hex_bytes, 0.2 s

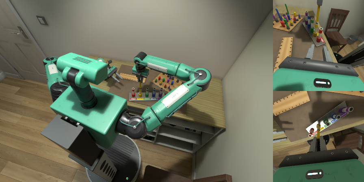R 19 822 708, 0 100 0, 91 0 -41, 11. L -151 909 794, 74 44 -51, -56 0 -83, 30. Base. Camera 1044, -1 80 60, 100 1 0

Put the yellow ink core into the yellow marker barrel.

80080082F800800800EC1800800800800800800BAA800800800
